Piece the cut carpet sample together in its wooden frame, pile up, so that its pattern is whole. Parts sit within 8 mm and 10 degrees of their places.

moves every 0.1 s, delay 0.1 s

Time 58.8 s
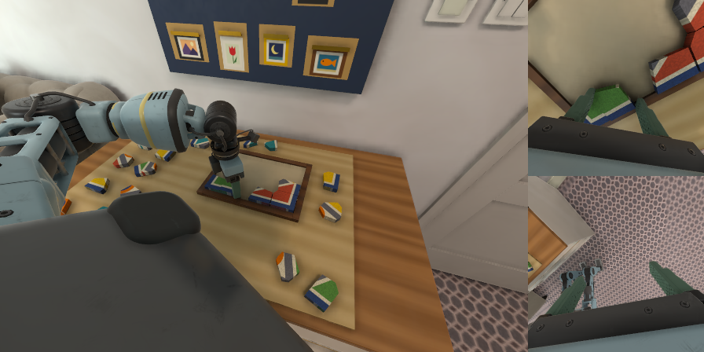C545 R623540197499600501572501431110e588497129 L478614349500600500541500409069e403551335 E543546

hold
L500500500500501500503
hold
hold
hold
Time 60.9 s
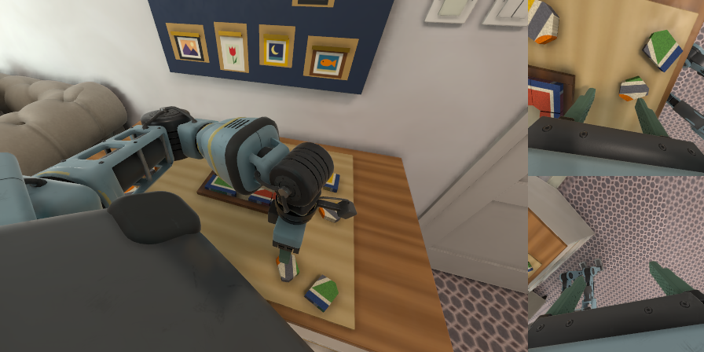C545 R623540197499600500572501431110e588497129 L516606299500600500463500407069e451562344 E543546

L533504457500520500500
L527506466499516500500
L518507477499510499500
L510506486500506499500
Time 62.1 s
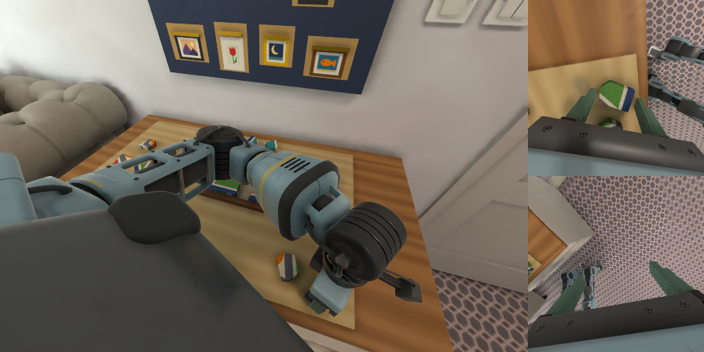C545 R623540197499600501572501431110e588497129 L531613279500600500436500423066e478567335 E543546

L500508500
L500503500500500499497
hold
L500500500500500500497
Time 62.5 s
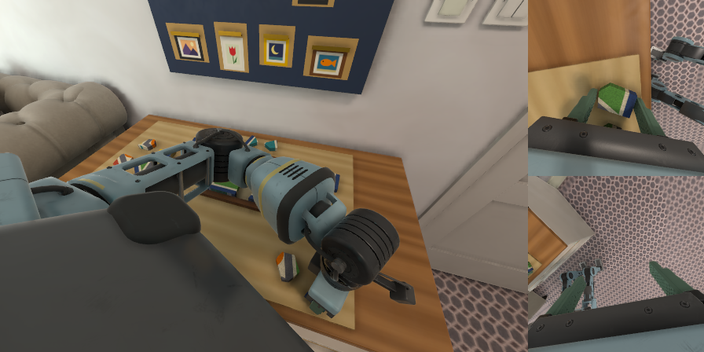C545 R623540197499600501572501431110e588497129 L531616280500600500436500423063e477569335 E543546

hold
L500500500500500500497
hold
L500499500
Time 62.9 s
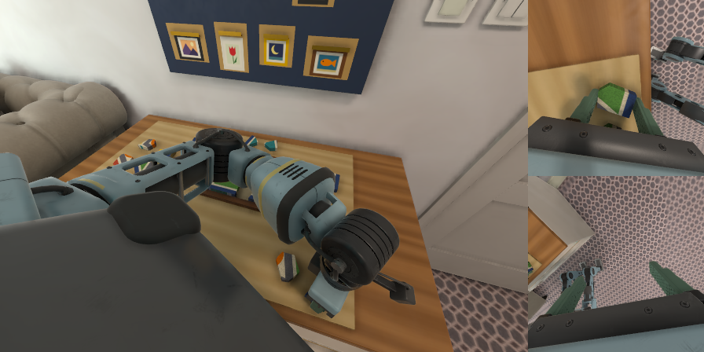C545 R623540197499600501572501431110e588497129 L531616280500600500436500423059e477569335 E543546

L500493500
L499485501
L495480506500503500500
L490480513500506500500
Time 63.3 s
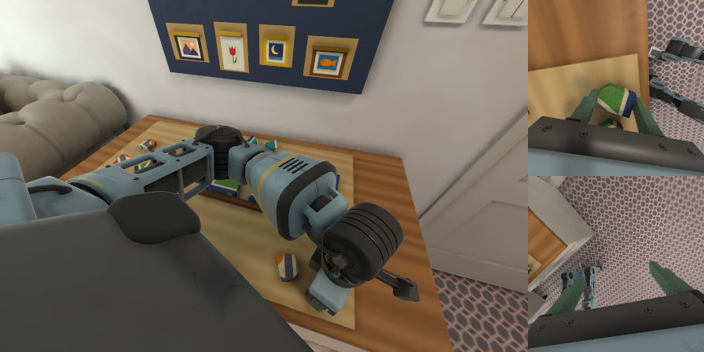C545 R623540197499600501572501431110e588497129 L531612280500600500436500423059e478567335 E543546

L482486525500510500500
L475492535500514501500
L468497543500518501500
L465499548501520500500
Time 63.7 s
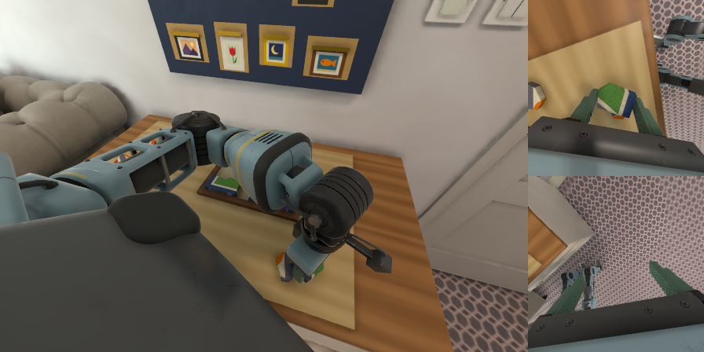C545 R623540197499600501572501431110e588497129 L522607292500600500424500435059e467562341 E543546

L463500550501521500500
L463500551500521500500
L464500550500521501500
L464500550501521501500
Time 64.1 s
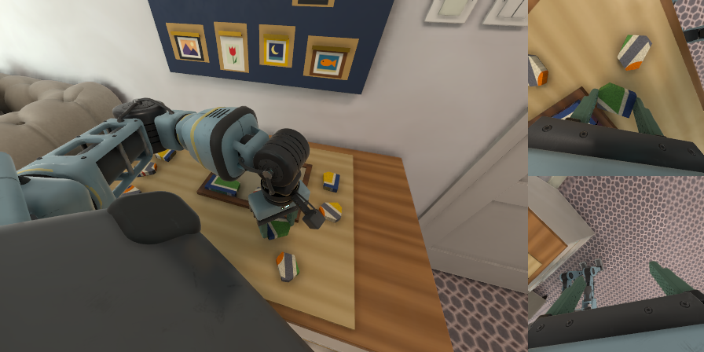C545 R623540197499600501572501431110e588497129 L507607314501600500408500461059e439558345 E543546

L463500551501522500500e446483490
L463500551500522500500
L463499551500521501500
L463500551501521501500
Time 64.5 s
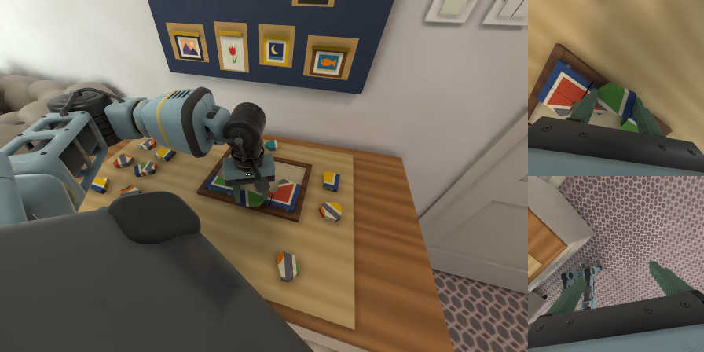C545 R623540197499600501572501431110e588497129 L491607336500600500400500492059e416551341 E543546

L464501550501522500500
L465502548500521500500
L471503540500517501500
L477504531501513501500
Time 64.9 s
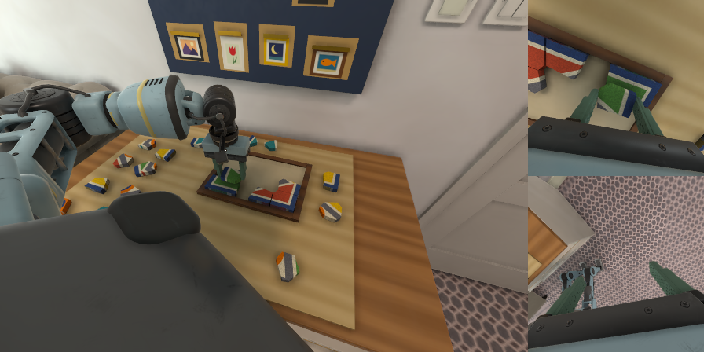C545 R623539197499600501572501431110e588497129 L476607357500600499402500522059e403548335 E543546

L486504519501509500500
L493503510501505500500
L498502504
hold
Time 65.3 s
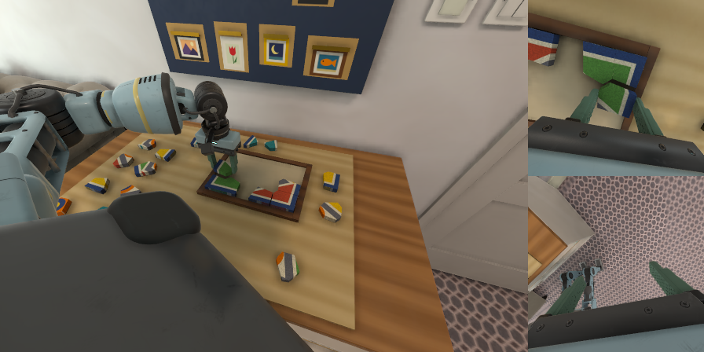C545 R623540197499600501572501431110e588497129 L471609364500600500405500533059e400548334 E543546

hold
hold
L500503500
L500507500
L500510500
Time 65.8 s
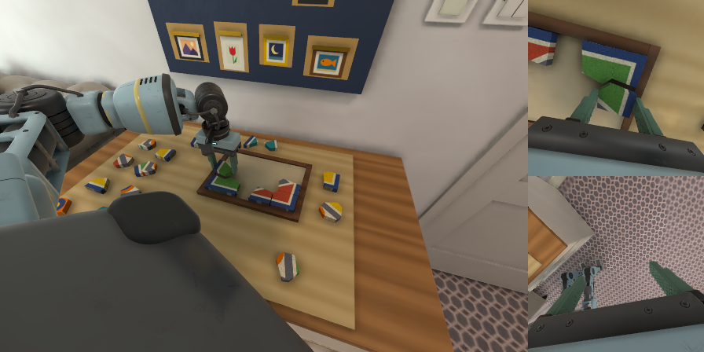C545 R623540197499600501572501431110e588497129 L471610364500600500405500533059e400548334 E543546

L500511500
L498508498
L497505497
hold
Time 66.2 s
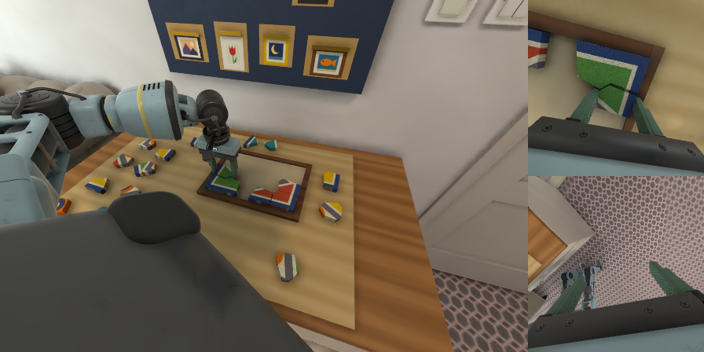C545 R623540197499600501572501431110e588497129 L470613364500600500405500533059e400549333 E543546

hold
hold
L500500500499500500503
hold
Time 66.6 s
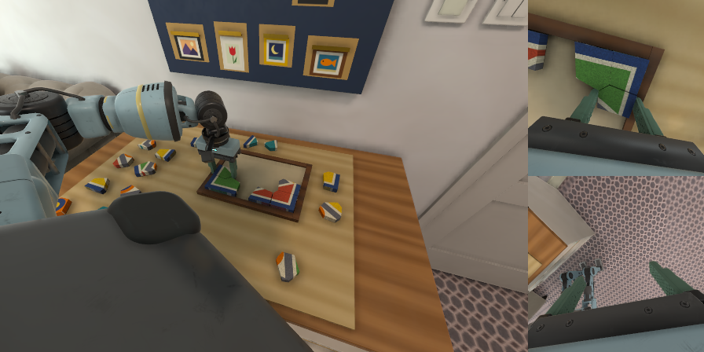C545 R623540197499600501572501431110e588497129 L470614363500600500405500533061e399549333 E543546

L500500500500500500500
hold
L500495500
L500487500
L496481498500497500497
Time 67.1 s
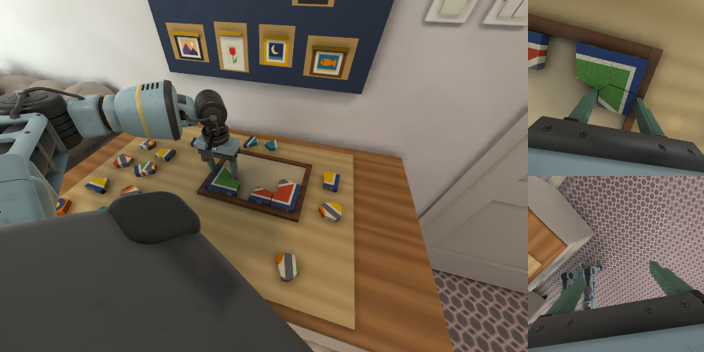C545 R623540197499600501572501431110e588497129 L470612363500600500405500532062e400548333 E543546

L488482494500493500500
L476487488500486500500
L463494482500478500500
L453499476500471500500
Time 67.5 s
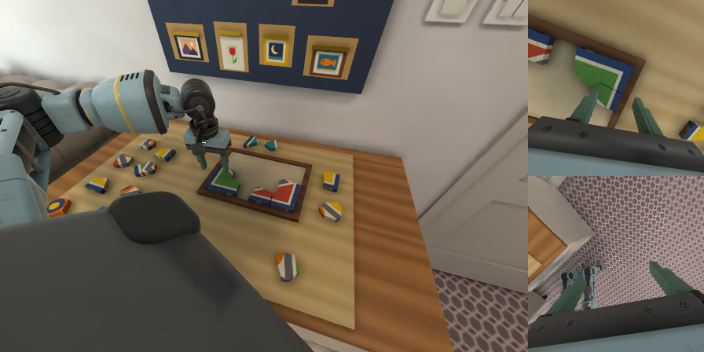C545 R623540197499600501572501431110e588497129 L463606360500600500402500518059e394545330 E543546

L444500471499466500500e455479454
L440500469499463499500e456478445
L439500469500462499500e462478440
L438501468500462500500e468478436
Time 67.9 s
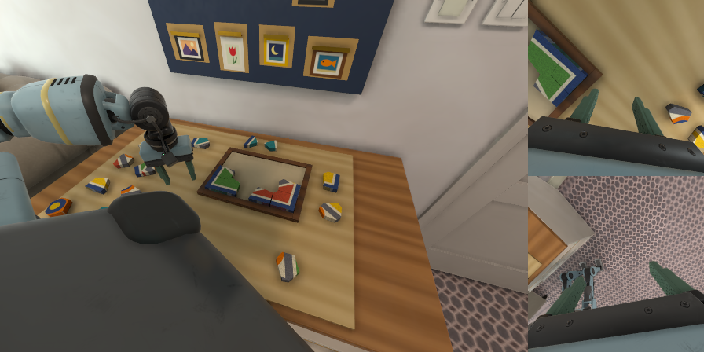C545 R623540197499600501572501431110e588497129 L435606346500600501408501460059e372535304 E543546

L438501469499462500500e475480435
L439501470499463500500e481482434
L439502470499463500500e488482435
L446504473500467500500e494487443
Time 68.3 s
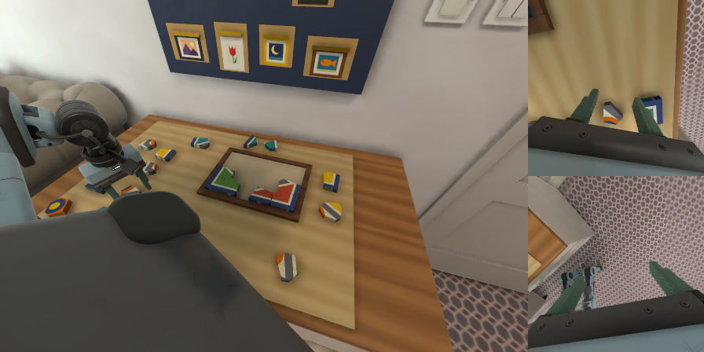C545 R623540197499600501572501431110e588497129 L409606333500600500443500418059e363526276 E543546

L456506477500473500500e498493456
L469506485500481500500e500497472
L482505492500489500500e500498484
L492503496500496501500e501499496
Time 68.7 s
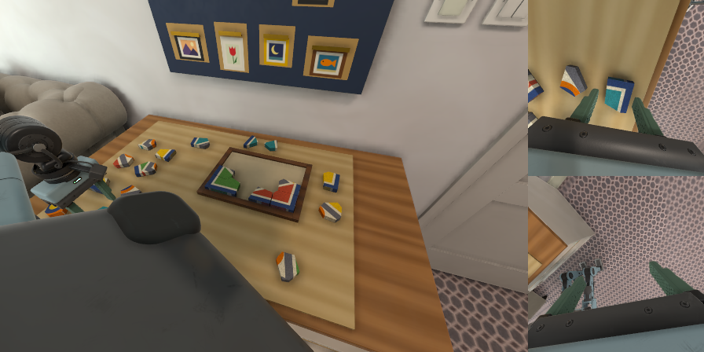C545 R623540197499600501572501431110e588497129 L395608327500600500470501405059e363524263 E543546

L497501498499499501500e500500499
Le500500501
L500500501500500500500
hold
L501504501
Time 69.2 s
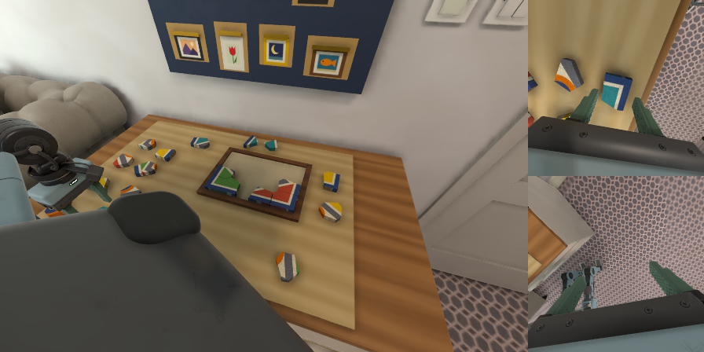C545 R623540197499600501572501431110e588497129 L394609326500600500472500404059e363524262 E543546

L501512501
L501517501500500500497
L500516501
L500511500
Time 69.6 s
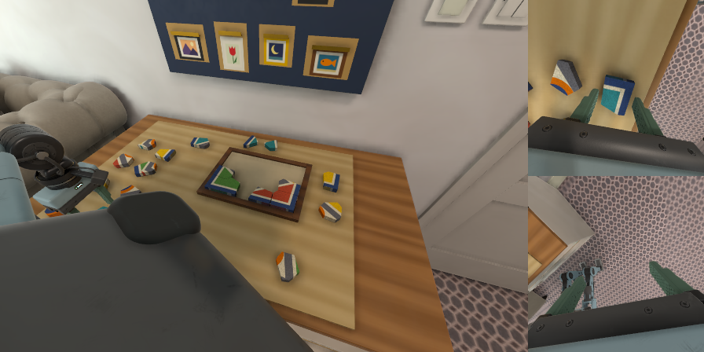C545 R623540197499600501572501431110e588497129 L394613326500600500472500404056e362525264 E543546

L500506500
L500502500500500500497
L500500500500500500496
L500500500500500500497
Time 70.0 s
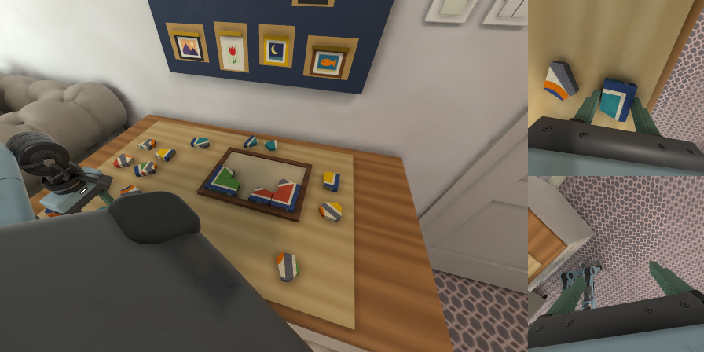C545 R623540197499600501572501431110e588497129 L394616326500600500472500404053e362526266 E543546

hold
L500500500500500500497
hold
L500496500
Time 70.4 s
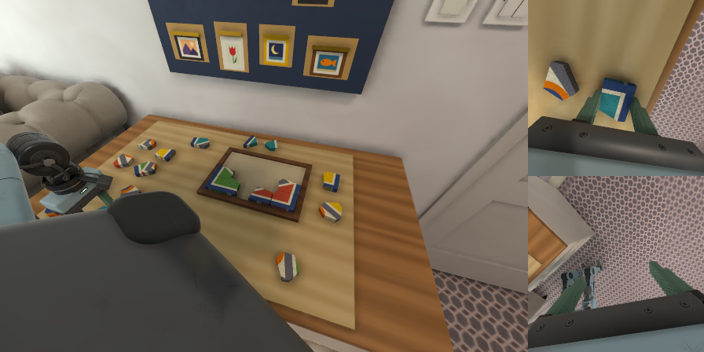C545 R623540197499600501572501431110e588497129 L394616326500600500472500404049e362526266 E543546

L500488500e500499493
L503482501500497500500
L508480505500491500500
L517483512500482500500
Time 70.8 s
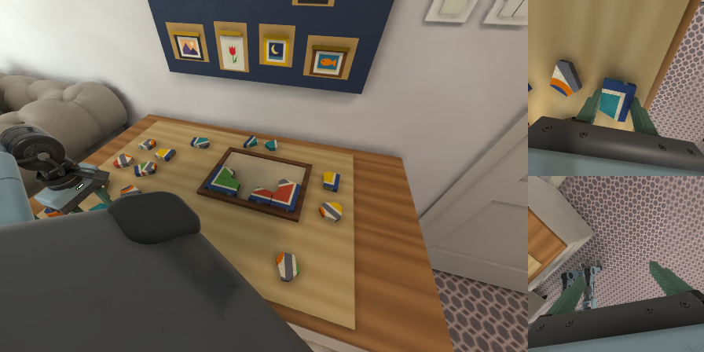C545 R623539197499600501572501431110e588497129 L395612326500600500473500404049e362525264 E543546

L526490519500473500500e500504527
L534496524500465499500e502509539
L538498528500459499500e504511545
L541499529500456499500e508513549
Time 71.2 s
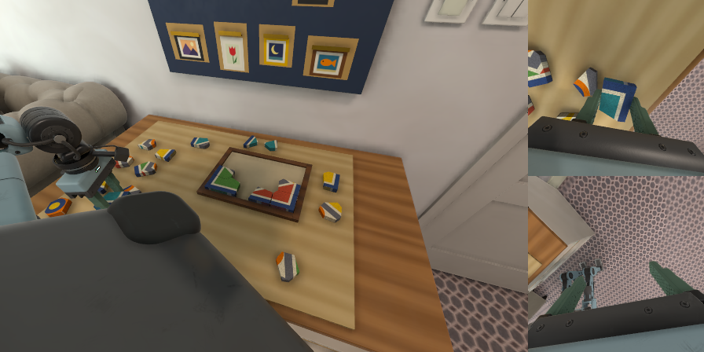C545 R623540197499600501572501431110e588497129 L407607335500600500518500402049e364527279 E543546

L543500530500455499500e512513551
L543500531500454500500e516514552
L543500531500453500500e520517551
L544500532500452499500
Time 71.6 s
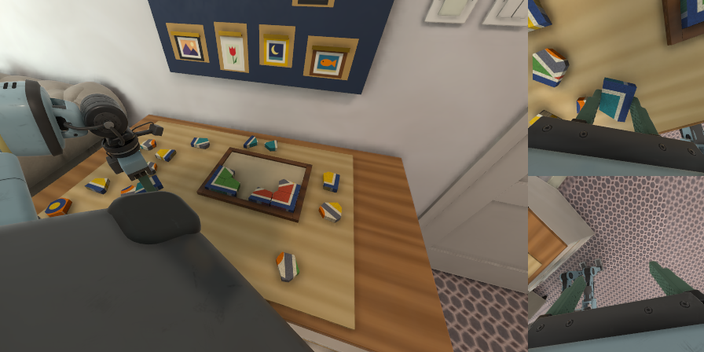C545 R623540197499600501572501431110e588497129 L425607348500600500575500434049e370534301 E543546

L545500532500452499500
L545500531500452500500
L544499531500452500500
L544499532501452500500
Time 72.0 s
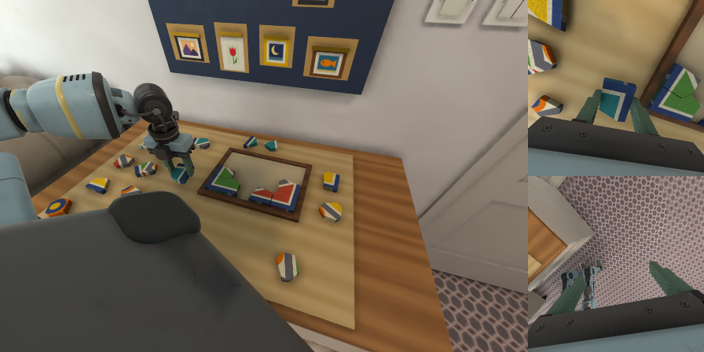C545 R623540197499600501572501431110e588497129 L442607360500600499599500490049e380539316 E543546

L544500532501452499500
L545500532500452499500
L544501531500452500500
L541502529500456500500e543510525
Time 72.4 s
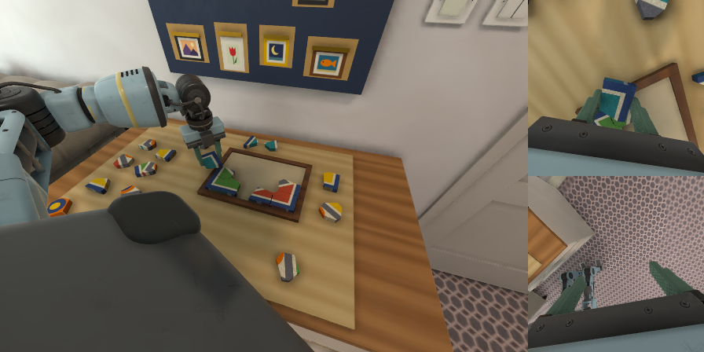C545 R623540197499600501572501431110e588497129 L462607373500600500582500557049e397546332 E543546

L534504524500463499500
L525504518501472499500
L515504511501483500500
L507502506500492500500
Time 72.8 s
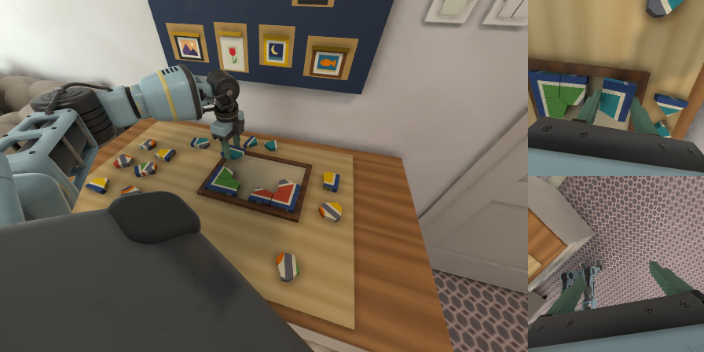C545 R623540197499600501572501431110e588497129 L476608384500600500540500592049e413550340 E543546

L502501502500497500500
hold
hold
L500500500
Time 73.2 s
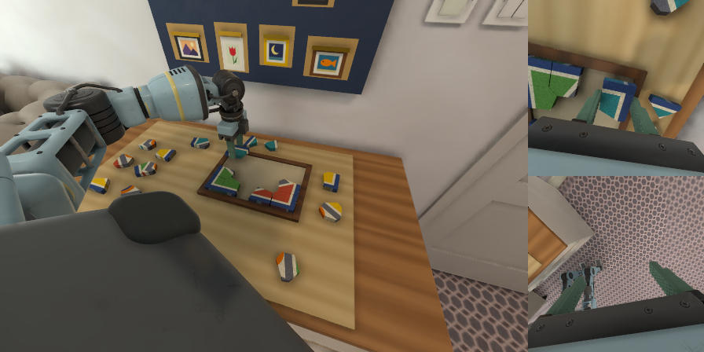C545 R623540197499600501572501431110e588497129 L478609385500600500533500595049e415551341 E543546

L500501500
L500504501
L500507501
L500510500
L500511501
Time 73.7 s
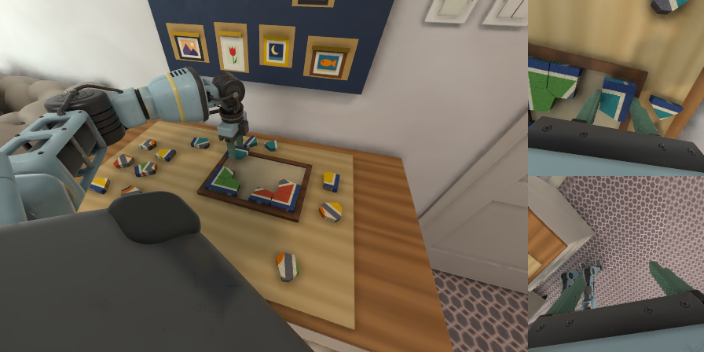C545 R623540197499600501572501431110e588497129 L478611385500600500533500594049e415551341 E543546

L499508502
L499504502
L499501502
hold
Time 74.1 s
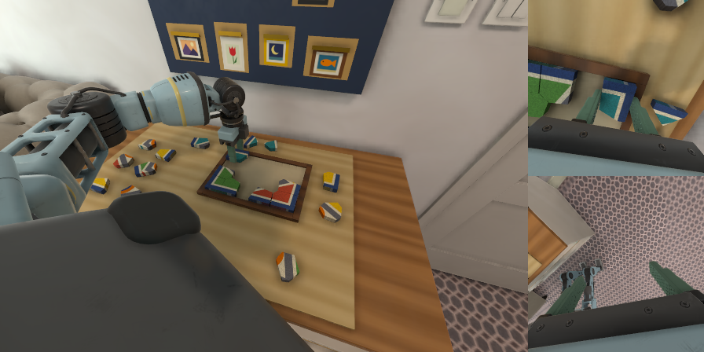C545 R623540197499600501572501431110e588497129 L478614386500600500533500594049e416552341 E543546

hold
L500500500500499500506
hold
L500499500500500500500
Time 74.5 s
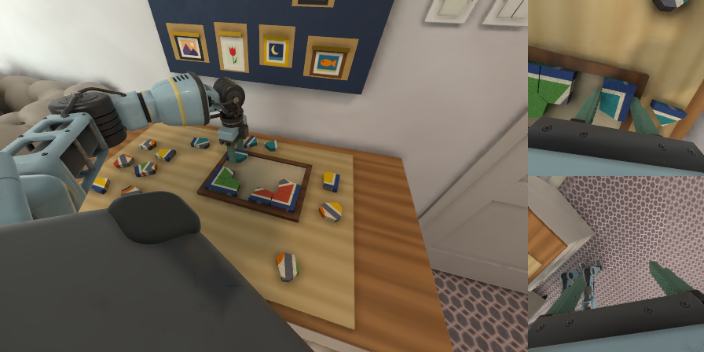C545 R623540197499600501572501431110e588497129 L478614386500600500532500595055e416552341 E543546

L500493500
L500485500500500500497
L501481502501504503496
L503482505503511506500
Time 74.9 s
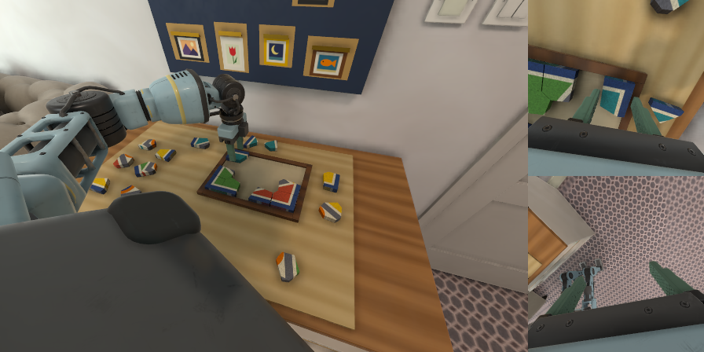C545 R623540197499600501572501431110e588497129 L478611386500600500532500595053e416551341 E543546

L506488510504520508500
L509496515505530509500
L511500519506538508500
L512500522507544507500e511496503
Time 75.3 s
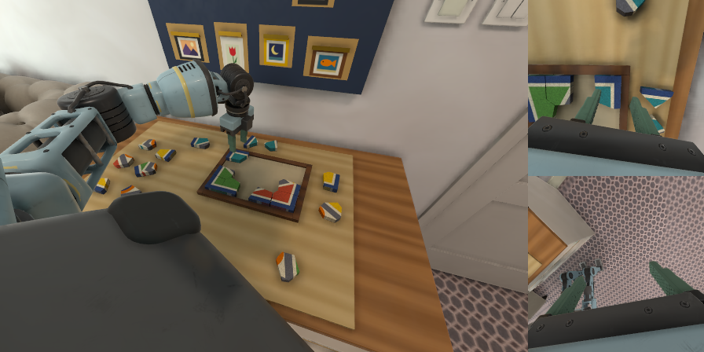C545 R623540197499600501572501431110e588497129 L480606390491599507558500581051e422550343 E543546

L513499523508548505500
L514499524509549504500
L514502524510549503500
L513504523510548501500
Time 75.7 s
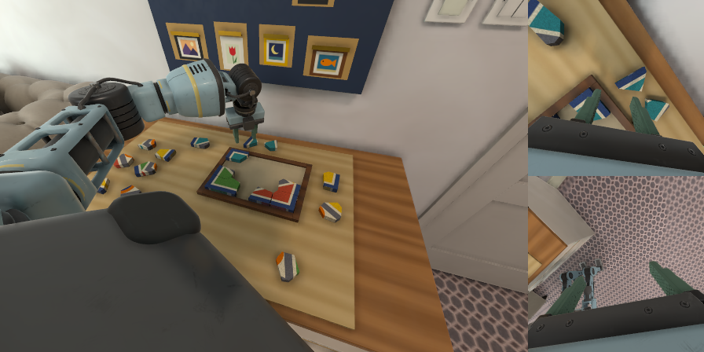C545 R623540197499600501572501431110e588497129 L486605400494597524596500527051e425549344 E543546

L511505520507541500500
L509506516504533500500
L506507511501522500500
L503506506500512499500
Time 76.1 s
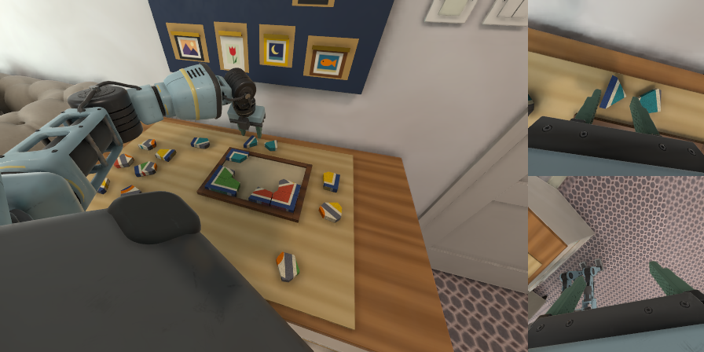C545 R623540197499600501572501431110e588497129 L491608408511594532594500466051e424551344 E543546

L502503502500506499500
hold
L500500500
hold
